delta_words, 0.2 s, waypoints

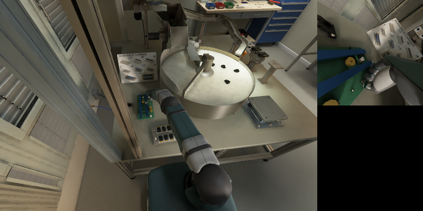R -76 892 786, 10 98 17, -48 -10 87, 7, tips 15 34 124, 24 56 125, 7 56 125. Base. Camera 919, 0 79 62, 100 0 0

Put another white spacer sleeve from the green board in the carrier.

R right 0 close 7t501509498i499495499m499497499 B500500500
